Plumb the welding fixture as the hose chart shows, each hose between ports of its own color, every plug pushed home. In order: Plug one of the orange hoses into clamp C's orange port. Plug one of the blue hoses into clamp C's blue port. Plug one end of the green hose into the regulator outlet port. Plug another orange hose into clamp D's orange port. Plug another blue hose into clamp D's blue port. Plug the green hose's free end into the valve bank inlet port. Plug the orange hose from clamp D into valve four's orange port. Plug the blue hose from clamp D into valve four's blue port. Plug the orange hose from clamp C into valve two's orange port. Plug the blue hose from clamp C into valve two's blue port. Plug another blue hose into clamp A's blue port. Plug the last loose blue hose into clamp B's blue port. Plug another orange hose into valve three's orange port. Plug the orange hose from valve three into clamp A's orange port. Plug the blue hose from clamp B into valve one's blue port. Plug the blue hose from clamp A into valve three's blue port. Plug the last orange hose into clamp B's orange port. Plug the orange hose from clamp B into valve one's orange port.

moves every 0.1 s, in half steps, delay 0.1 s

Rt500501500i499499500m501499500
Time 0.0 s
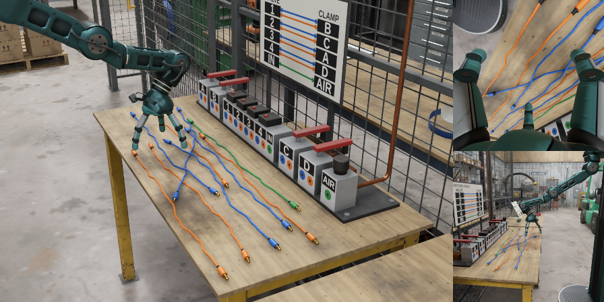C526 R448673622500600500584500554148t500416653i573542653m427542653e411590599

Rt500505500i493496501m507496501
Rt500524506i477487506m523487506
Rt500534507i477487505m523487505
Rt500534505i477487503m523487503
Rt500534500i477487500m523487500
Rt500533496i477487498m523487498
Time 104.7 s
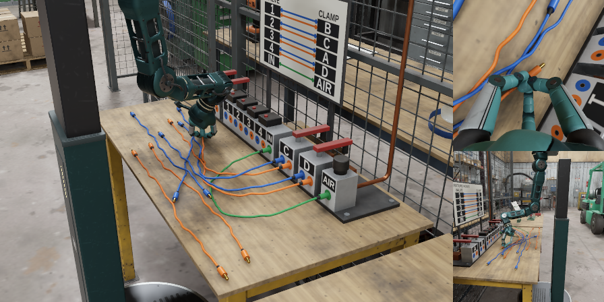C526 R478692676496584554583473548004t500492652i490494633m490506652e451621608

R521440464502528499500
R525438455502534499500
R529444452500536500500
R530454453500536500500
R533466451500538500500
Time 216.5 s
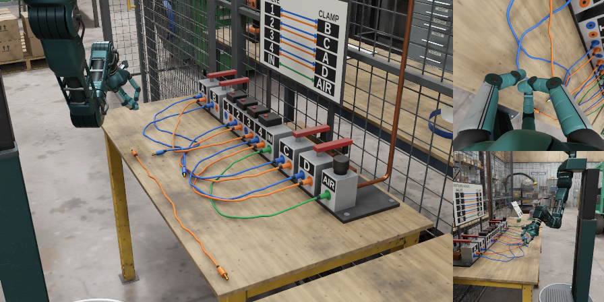C526 R419672694552584511559473424010t500486653i490494633m487507652e396648615

hold
hold
hold
hold
hold
R506504485500508500500
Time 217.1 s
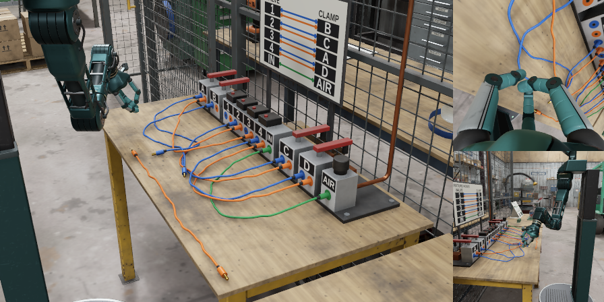C526 R419674694553584511559473424010t500486653i490494633m487507652e396651615

R516506467500516500500
R526506447500524500500
R531506436500530500500
R534510427500536500500
R536510421500538500500
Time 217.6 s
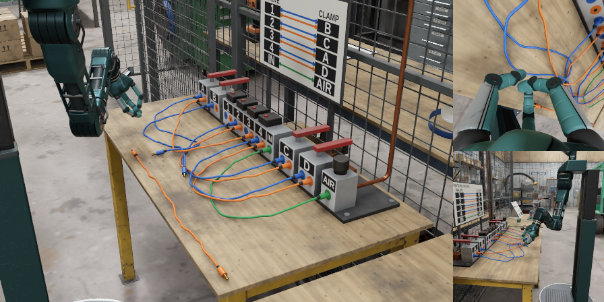C526 R423675684553585503546474415010t500486653i490494633m487507652e397653609

R538510419499538498500
R538510419499538498500
R534510427498536499500
R531510436498532499500
R525512449500526500500
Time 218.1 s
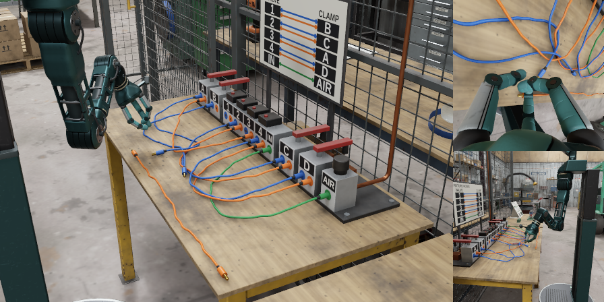C526 R433678662551584484514474405010t500486653i490494633m487507652e398657597

R519514462500520500500
R511512476
R505510489499504498500
hold
hold
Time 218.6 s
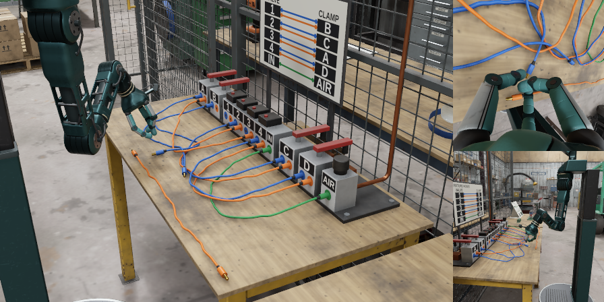C526 R438681653548584476499474404010t500486653i490494633m487507652e398658592

hold
hold
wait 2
R507502492499508502500
R515502484499514502500
R526500474498522501500
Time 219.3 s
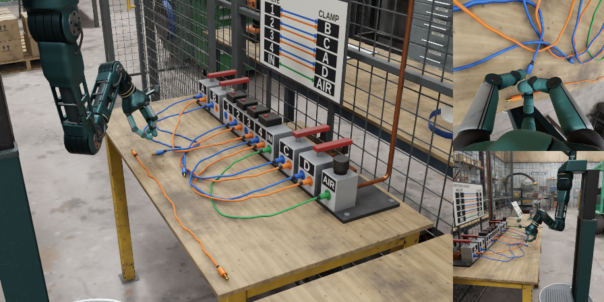C526 R438682651547584474496473404010t500486653i490494633m487507652e398658592

R532498468496528501500
R538498463497532503500
R538496461497534503500
R539496459495534503500
R539496459495534503500
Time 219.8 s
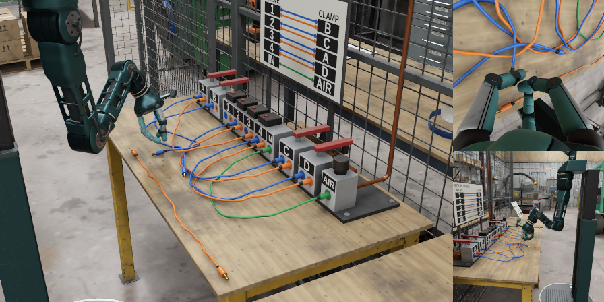C526 R447681642536584460470470409010t500486653i490494633m487507652e400657594

R541496460497534503500
R541496460497534503500
R541498458497534503500
R541502460497532503500
R538506463497530503500
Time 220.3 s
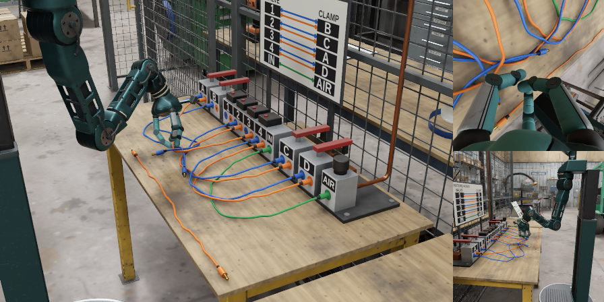C526 R458680630518584449444466424010t500486653i490494633m487507652e406656596

R535512466499528504500
R531520474499522502500
R523526480499514502500
R512520487498508499500
R506512493
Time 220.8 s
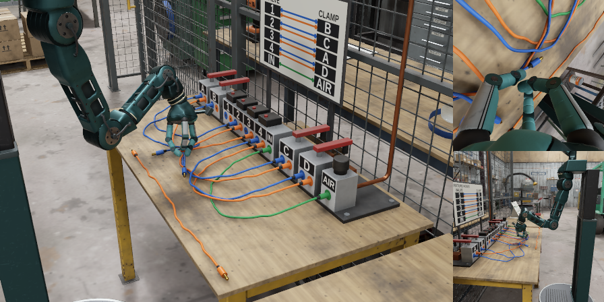C526 R465685622504584445431463438010t500486653i490494633m487507652e411655597

R501506498500500500500
hold
R500500500
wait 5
Rt500494500m496503500
hold
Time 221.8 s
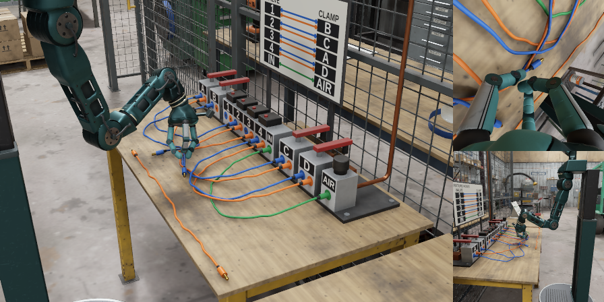C526 R466686622504584445431463438010t500486653i490494633m487507652e411656596

hold
hold
hold
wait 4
R500500485501498496500
R499502468502494492500
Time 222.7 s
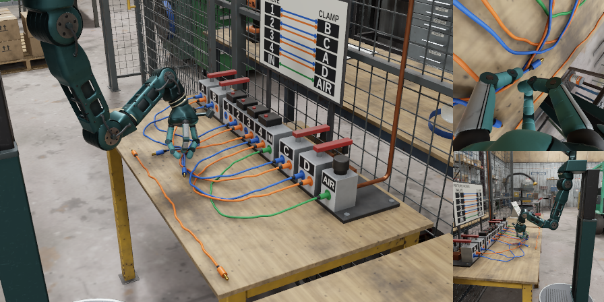C526 R466686622504584445431463438017t500480653i490494633m483510652e411656596

R498504456503492488500
R498508451503492488500
R498518456501492488500
R500528465501492490500
R500526479
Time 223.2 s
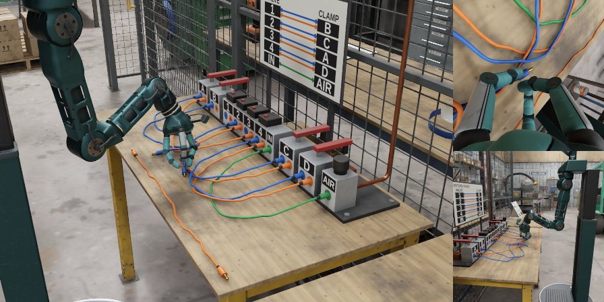C526 R466689611517584448432472432017t500480653i490494633m483510652e402658586

R498518491
R490510497
R478506496
R473506494
R471506494
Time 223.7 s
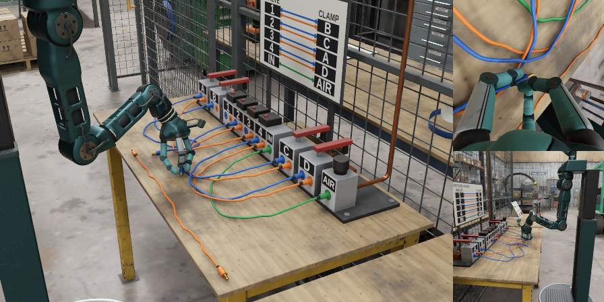C526 R464692609519584449432474431017t500481652i490494633m483510652e398659581

R480508496
R492510500
R496512505
R496512513
R494510521
